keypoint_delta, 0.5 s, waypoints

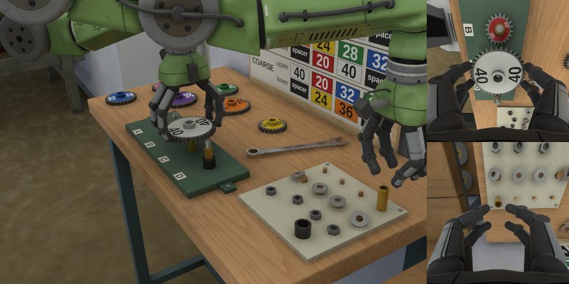R 255 388 606, 0 100 0, -47 0 88, 26, tips 19 -21 147, 18 21 146, -18 21 146, -18 -21 147. L -74 390 816, 0 100 0, 88 0 47, 90, tips 19 54 147, 18 -53 146, -18 -53 146, -18 53 146. Base. Camera 466, -3 47 88, 100 7 0

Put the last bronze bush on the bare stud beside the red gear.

R499510502t500500500i500500500m500500500r500501500 L500501501486499495515499505t500480500i500535496m500534497r500463496 B500500500
